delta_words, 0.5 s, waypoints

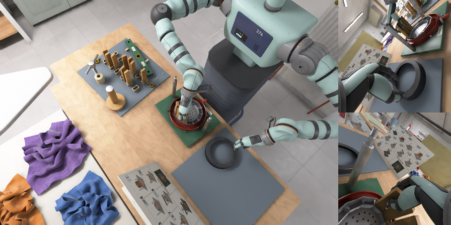R 100 846 348, 6 100 -8, -46 -4 -89, 7, tips 12 30 105, 20 49 105, 6 50 105. L 345 861 209, -10 98 -15, 98 12 13, 26, tips 12 -20 105, 20 -59 105, 5 -58 105. Base. Camera 952, 3 92 40, 100 -4 0

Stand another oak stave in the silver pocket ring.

R up 8 open 4t500497500i500502500m500503500 L right 0 tipaway 0 open 1t500500500i500500500m500500500 B500500500
